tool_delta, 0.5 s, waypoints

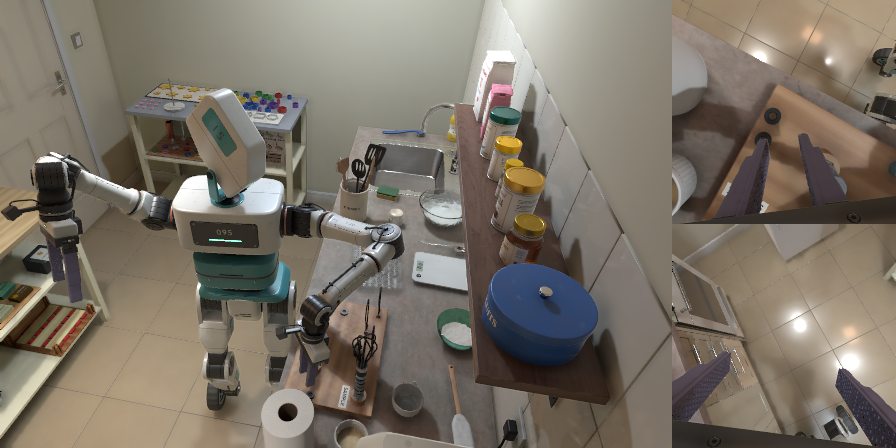R -597 784 747, -1 94 -34, -68 25 69, 128. L -38 1119 747, -8 100 -6, -43 1 90, 36. Base. Camera 1193, 2 61 79, 100 -4 0

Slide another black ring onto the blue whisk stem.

R500500500 L500472540502506477500 B500500500
